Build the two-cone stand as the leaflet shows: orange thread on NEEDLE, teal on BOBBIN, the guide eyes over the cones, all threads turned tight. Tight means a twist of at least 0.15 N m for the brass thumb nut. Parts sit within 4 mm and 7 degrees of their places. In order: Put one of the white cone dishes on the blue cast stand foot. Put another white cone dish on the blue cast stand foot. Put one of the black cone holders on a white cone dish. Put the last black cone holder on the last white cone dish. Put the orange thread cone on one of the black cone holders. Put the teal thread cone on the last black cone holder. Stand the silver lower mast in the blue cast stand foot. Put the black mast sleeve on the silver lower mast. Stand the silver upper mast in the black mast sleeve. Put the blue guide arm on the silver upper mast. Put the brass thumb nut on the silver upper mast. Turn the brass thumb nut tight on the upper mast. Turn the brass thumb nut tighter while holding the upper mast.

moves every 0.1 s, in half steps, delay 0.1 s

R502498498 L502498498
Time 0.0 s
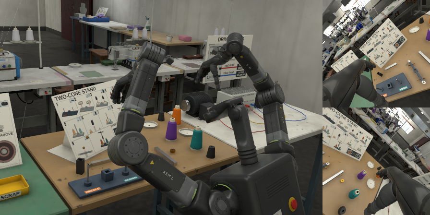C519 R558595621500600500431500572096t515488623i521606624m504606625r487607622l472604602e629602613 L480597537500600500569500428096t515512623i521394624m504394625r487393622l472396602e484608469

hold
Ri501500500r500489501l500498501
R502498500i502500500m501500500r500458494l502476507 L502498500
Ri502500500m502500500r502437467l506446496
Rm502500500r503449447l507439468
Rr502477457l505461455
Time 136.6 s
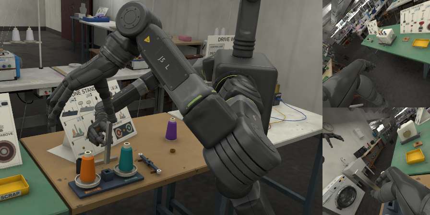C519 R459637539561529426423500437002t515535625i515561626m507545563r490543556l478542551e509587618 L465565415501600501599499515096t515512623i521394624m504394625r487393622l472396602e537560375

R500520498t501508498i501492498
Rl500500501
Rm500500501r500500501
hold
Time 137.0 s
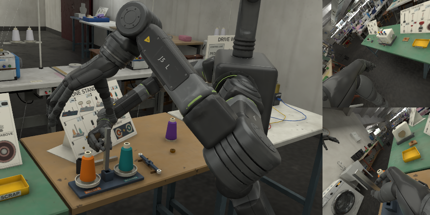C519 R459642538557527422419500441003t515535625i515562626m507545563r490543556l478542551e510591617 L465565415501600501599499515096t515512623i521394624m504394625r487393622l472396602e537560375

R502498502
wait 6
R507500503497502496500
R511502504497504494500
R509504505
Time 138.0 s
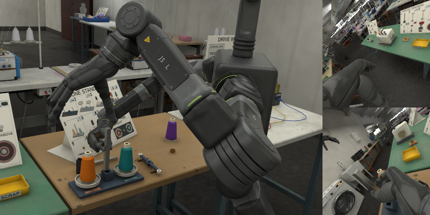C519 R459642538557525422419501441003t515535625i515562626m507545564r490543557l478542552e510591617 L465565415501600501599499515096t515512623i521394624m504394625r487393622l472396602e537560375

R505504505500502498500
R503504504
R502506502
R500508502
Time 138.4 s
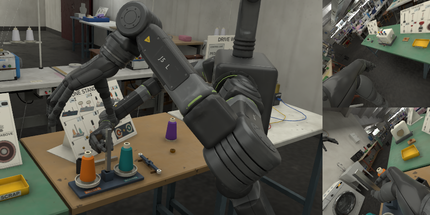C519 R460643539556524421418502442003t515535625i515562626m507545564r490543557l478542552e511592618 L465565415501600501599499515096t515512623i521394624m504394625r487393622l472396602e537560375

R500508502
R502508502
R502508502
hold
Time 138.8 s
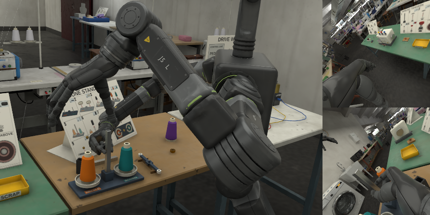C519 R460645539556524421418502442003t515535625i515562626m507545564r490543557l478542552e511593617 L465565415501600501599499515096t515512623i521394624m504394625r487393622l472396602e537560375

hold
hold
R502506502
R502514502
R502526502
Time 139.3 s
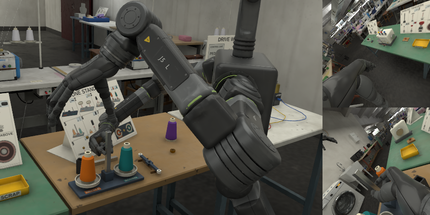C519 R460646539556524421418502442003t514535625i515562626m507545564r490543557l478542552e511593616 L465565415501600501599499515096t515512623i521394624m504394625r487393622l472396602e537560375

R500532502
R500530502
R502520500
R502510502
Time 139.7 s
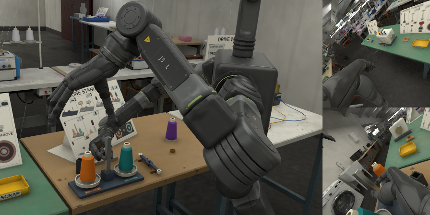C519 R460652539556524421418502442003t514535625i515562626m507545564r490543557l478542552e511597614 L465565415501600501599499515096t515512623i521394624m504394625r487393622l472396602e537560375

hold
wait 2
Rt501504499i501496499
Rt501500500i500499500
Rt500499500i500501500
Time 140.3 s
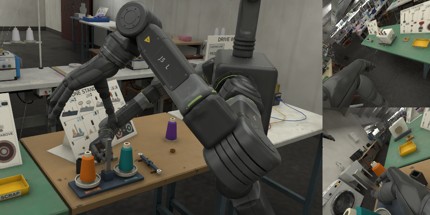C519 R460653539556524421418502442004t515535625i515562626m507545564r490543557l478542552e511598613 L465565415501600501599499515096t515512623i521394624m504394625r487393622l472396602e537560375

Rt500498500i500502500
Rt500498500
Rt500497500i499503500
Rt500492499i499507499m500500502r500500502l500499501
Rt501488499i500511499l501498505
Rt500484499i500514499m499499507r500497504
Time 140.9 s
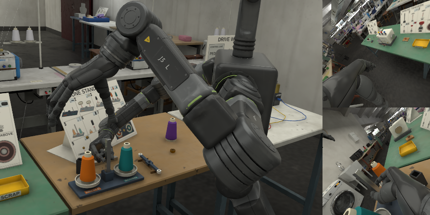C519 R460653539556524421418502442010t514530625i515567626m507545565r490543558l478541552e511598613 L465565415501600501599499515096t515512623i521394624m504394625r487393622l472396602e537560375

Ri500510500m499499508r500499504l500499502
Ri500505500l500500502
Rm500500503r500500502
Rr500500502
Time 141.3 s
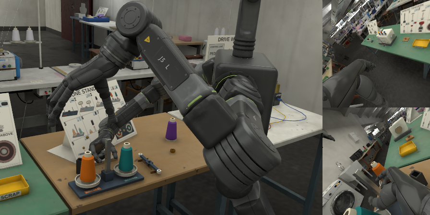C519 R460653539556524421418502442031t514515624i515580625m506543573r490541562l478540556e511598613 L465565415501600501599499515096t515512623i521394624m504394625r487393622l472396602e537560375

Rm500500501r500500502l500500502
Rr500500502
hold
R496496511r500499501
R484490527
R473486538505498503500
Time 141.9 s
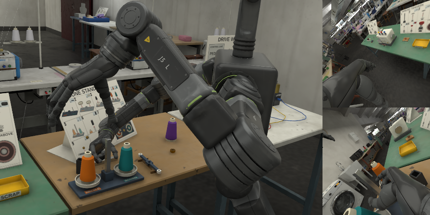C519 R460653539556524421418502442033t514514624i515580625m506544574r490541565l478540559e511598613 L465565415501600501599499515096t515512623i521394624m504394625r487393622l472396602e537560375

R471484539511492508500
R474484532518486515500
R473482524525480521500
R474482518528478524500
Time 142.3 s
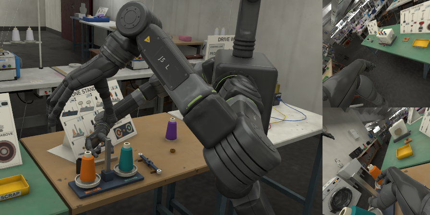C519 R455650546558532425421502439033t514514624i515580625m506544574r490540566l478540559e508595611 L465565415501600501599499515096t515512623i521394624m504394625r487393622l472396602e537560375

R475484512528478524500
R475488508528478526500
R475490506526478528500
R476492504524476529500
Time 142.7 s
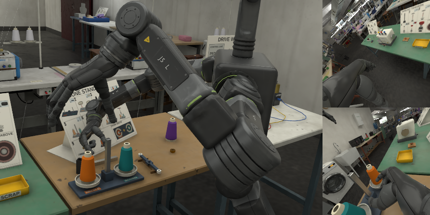C519 R450649549561553441430502429033t514514624i515580625m506544574r490540566l478540559e502587608 L465565415501600501599499515096t515512623i521394624m504394625r487393622l472396602e537560375

R476496504525476531500
R478498503525478531500
R478498503523478531500
R478500503521478533500
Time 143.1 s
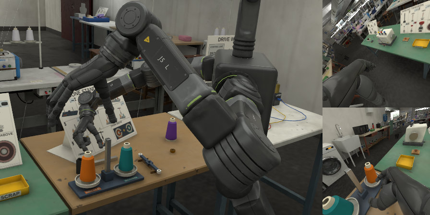C519 R445649550556573461441502419033t514514624i515580625m506544574r490540566l478540559e498582603 L465565415501600501599499515096t515512623i521394624m504394625r487393622l472396602e537560375

R478498503519476534500
R480500503517478534500
R480498503517478534500
R480500503515478536500
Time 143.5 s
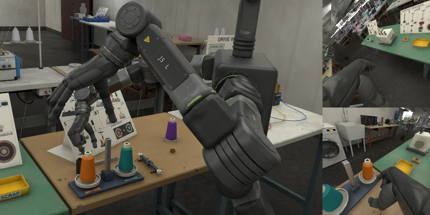C519 R440650551543587478453501411033t514514624i515580625m506544574r490540566l478540559e496577601 L465565415501600501599499515096t515512623i521394624m504394625r487393622l472396602e537560375

R478500503515478536500
R479504505513478536500
R481508505512478537500e498484502
R484512502509478535500
